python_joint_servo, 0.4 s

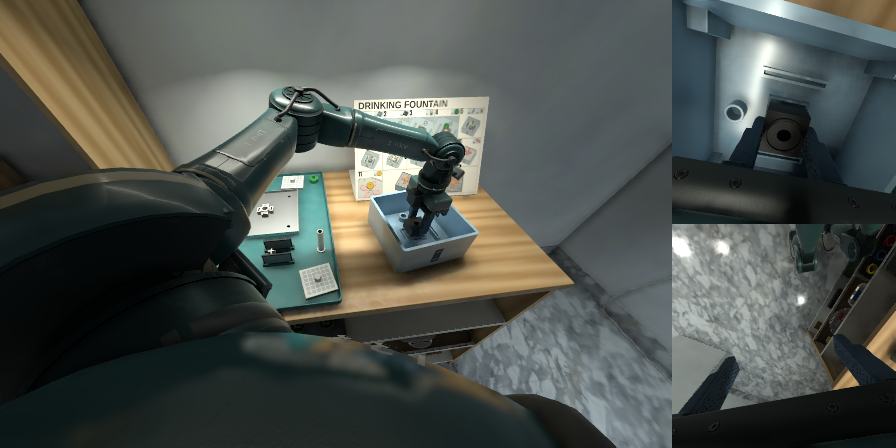R joints -4 118 34 124 -50 96 -134, 295 -294 320, 0 0 -100, 0 100 0, 110. L joints 92 32 -107 76 -84 76 13, 546 188 53, -1 0 -100, -52 -86 0, 43. Torso joints 353. Base. Head 43 46. Camera 88 56 483, 51 48 -71, 69 -73 0
right.servo_j([-0.065, 2.065, 0.602, 2.161, -0.872, 1.675, -2.341])
right.gripper.move(0.110)
left.servo_j([1.612, 0.550, -1.862, 1.332, -1.465, 1.326, 0.221])
left.gripper.move(0.043)
torso.move(0.353)
base.move(0.000, 0.000, 0.000)
head.move(0.757, 0.795)

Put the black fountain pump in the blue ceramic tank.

left.servo_j([1.602, 0.551, -1.865, 1.333, -1.473, 1.314, 0.232])
left.gripper.move(0.034)
